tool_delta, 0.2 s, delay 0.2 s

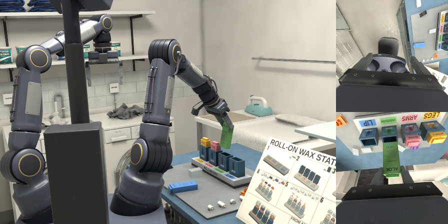R 234 381 1549, 48 84 24, -44 0 90, 47. L -251 164 1451, 0 100 0, 99 0 11, 110. Base. Camera 622, -1 20 98, 100 4 0

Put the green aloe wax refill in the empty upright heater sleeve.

R508500518499500499494 L501500500 B500500500
